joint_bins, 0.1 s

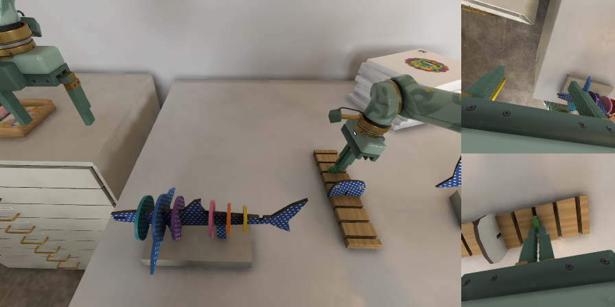R joints 97 46 -101 75 -105 87 -87, 572 -301 51, 1 17 -99, 100 -3 1, 5. L joints 122 54 -99 91 148 -124 81, 504 327 249, 0 0 -100, 0 -100 0, 110. Torso joints 313. Base. Head 0 43. Camera 158 0 484, 73 0 -69, 0 -100 0

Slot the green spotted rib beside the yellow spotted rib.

129 128 128 129 128 129 128 1 128 128 128 128 128 128 128 255 128 128 128 128 128 128
